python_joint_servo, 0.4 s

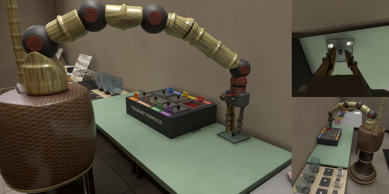R joints 30 66 18 42 0 55 -24, 724 -396 44, 0 0 -100, -10 -99 0, 32. Torso joints 324. Base. Camera -120 -944 491, 53 80 -29, 83 -56 -3
arm.servo_j([0.521, 1.147, 0.306, 0.733, 0.004, 0.951, -0.421])
arm.gripper.move(0.032)
torso.move(0.324)
base.move(0.000, 0.000, 0.000)

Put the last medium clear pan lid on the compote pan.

arm.servo_j([0.521, 1.164, 0.305, 0.724, 0.004, 0.944, -0.421])
